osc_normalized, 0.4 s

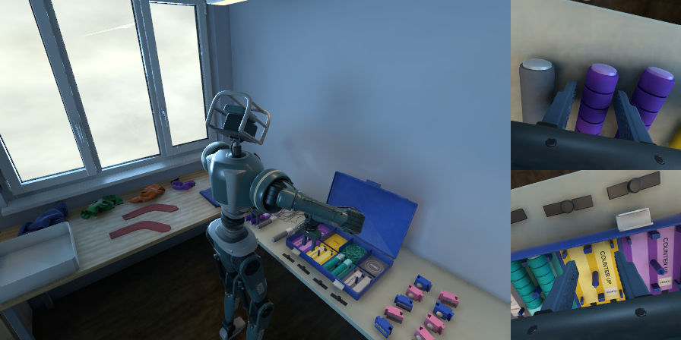R 307 -220 103, 1 1 -100, -1 100 1, 45. L 284 218 12, -1 1 -100, 3 100 1, 46. Base. Camera -545 -894 1064, 54 72 -44, 80 -61 -1

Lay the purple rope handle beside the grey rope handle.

[0.000, 0.000, 0.000, 0.000, 0.000, 0.000, 0.18, 0.000, 0.000, 0.000, 0.000, 0.000, 0.000, 0.90, 0.000, 0.000, 0.000]
